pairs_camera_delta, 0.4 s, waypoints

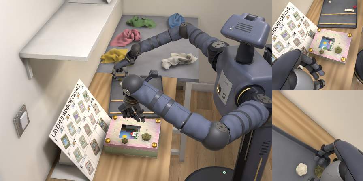R -96 -79 2036, 3 82 58, -99 -3 10, 36, tips 15 21 125, 23 72 126, 7 72 125, -10 40 66, -22 39 60. L 18 108 1251, 39 80 46, 55 20 -81, 4, tips 15 -37 125, 24 -56 125, 6 -56 125, -10 -40 67, -22 -39 60. Base. Camera 1165, -2 -81 -59

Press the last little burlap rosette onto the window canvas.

R: position x=-9 y=-13 z=+21 rotation rx=+0.5 ry=+1.7 rz=+1.9 grip=+1 thumb thumb_x=+0 thumb_y=+0 thumb_z=+0 index index_x=+0 index_y=+0 index_z=+0 middle middle_x=+0 middle_y=+0 middle_z=+0 ring ring_x=+0 ring_y=+0 ring_z=+0 little little_x=+0 little_y=+0 little_z=+0 | L: position x=+0 y=+0 z=+0 rotation rx=+0.0 ry=+0.0 rz=+0.0 grip=-1 thumb thumb_x=+0 thumb_y=+0 thumb_z=+0 index index_x=+0 index_y=+0 index_z=+0 middle middle_x=+0 middle_y=+0 middle_z=+0 ring ring_x=+0 ring_y=+0 ring_z=+0 little little_x=+0 little_y=+0 little_z=+0 | base forward=+0 left=+0 turn_left=+0.0
